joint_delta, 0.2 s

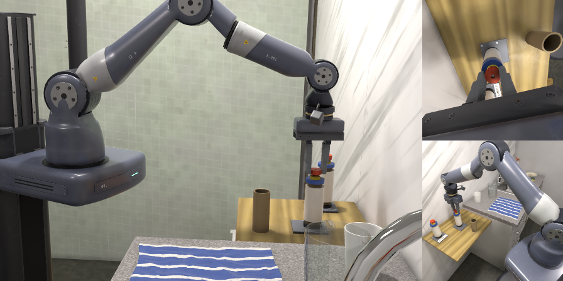R joints -22 59 54 0 68 -97, 614 221 154, 0 0 -100, -87 -49 0, 26. Torso joints 515. Base. Camera 942 -937 476, -46 86 -21, 88 47 1

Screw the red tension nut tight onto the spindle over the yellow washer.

R499499501500496702485 B500500500
